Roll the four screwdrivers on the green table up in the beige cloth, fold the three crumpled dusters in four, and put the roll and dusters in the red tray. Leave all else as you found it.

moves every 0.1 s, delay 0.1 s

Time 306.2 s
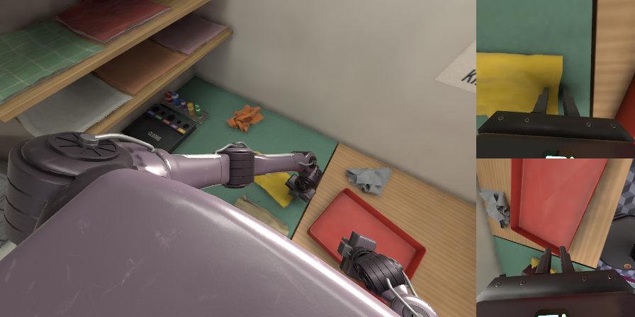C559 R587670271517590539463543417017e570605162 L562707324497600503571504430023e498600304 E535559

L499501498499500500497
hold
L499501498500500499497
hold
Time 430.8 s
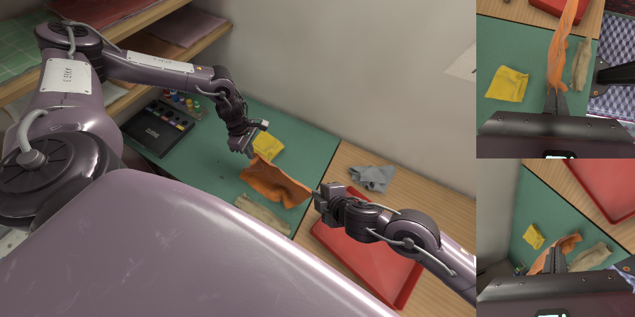C559 R562647305493581558509559420001e619577207 L513647339533593482455499411002e423551335 E535559

R509507509498501500500 L509507509500497499500
R509508509498501500500 L509508509500497499500
R509509509498502500500 L508509509500497500500
R508509508498501500500 L508508509500496499500
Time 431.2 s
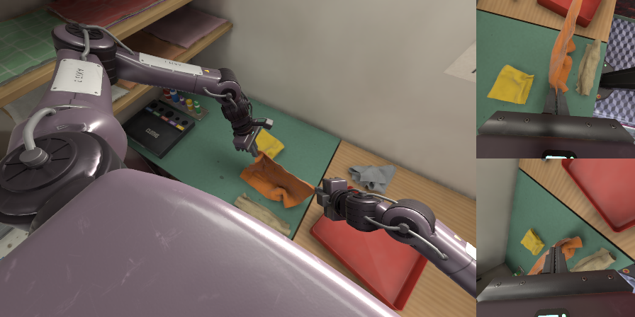C559 R567652310494583555508556417001e618579211 L517652344535593484459500409002e428553337 E535559

R509509508498501499500 L509508508500496499500
R508508508498501499500 L508509508500496499500
R508508508498501500500 L509508509500496499500
R508509509498501500500 L508508509500496499500
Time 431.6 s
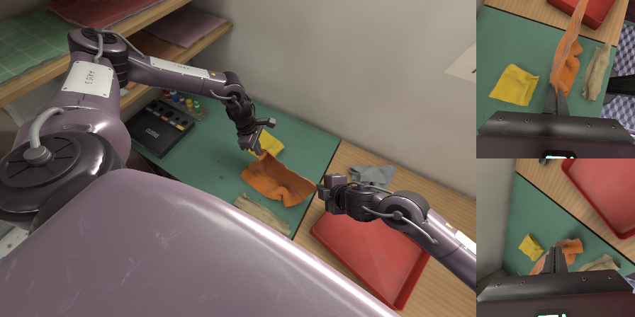C559 R570655314496585553507553416001e617580215 L521656348536592486465500407002e432556338 E535559

R509509509498501500500 L508509509500495499500
R508508509498501500500 L509508509500495499500
R509508509 L508508509500496499500
R509508509499502500500 L508508509500495498500
